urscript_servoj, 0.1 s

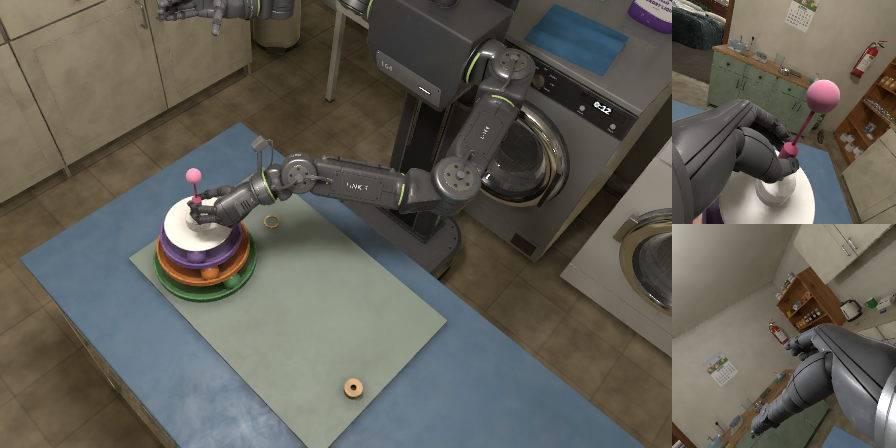R joints 125 52 -104 123 18 -81 171, 579 -190 470, 92 40 0, 39 -90 21, 81, tips 13 -10 103, 18 89 104, 3 90 105, -11 90 102, -24 88 86. L joints 79 19 -75 73 39 -35 114, 722 -40 218, 32 -84 -44, -93 -36 0, 12, tips 12 -27 104, 20 -50 106, 5 -52 105, -9 -36 47, -19 -35 43. Torso joints 667. Base. Camera 1065 539 1076, -47 -34 -81, -68 73 8
servoj([2.1875, 0.9123, -1.8127, 2.1491, 0.3161, -1.4180, 2.9811]) # right
rq_move(0) # right
set_thumb([0.013, -0.010, 0.103]) # right
set_index([0.018, 0.089, 0.104]) # right
set_middle([0.003, 0.090, 0.105]) # right
set_ring([-0.011, 0.090, 0.102]) # right
set_little([-0.024, 0.088, 0.086]) # right
servoj([1.3780, 0.3395, -1.3130, 1.2661, 0.6830, -0.6104, 1.9907]) # left
rq_move(217) # left
set_thumb([0.012, -0.027, 0.104]) # left
set_index([0.020, -0.050, 0.106]) # left
set_middle([0.005, -0.052, 0.105]) # left
set_ring([-0.009, -0.036, 0.047]) # left
set_little([-0.019, -0.035, 0.043]) # left
set_torso([0.667])
set_base([0.000, 0.000, 0.0000])

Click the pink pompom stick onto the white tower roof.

servoj([1.3664, 0.3187, -1.3072, 1.2560, 0.6539, -0.6138, 2.0055]) # left
rq_move(255) # left
set_thumb([0.013, -0.040, 0.099]) # left
set_index([0.019, -0.043, 0.103]) # left
set_middle([0.004, -0.045, 0.102]) # left
set_little([-0.018, -0.035, 0.043]) # left
set_base([0.000, 0.000, 0.0003])
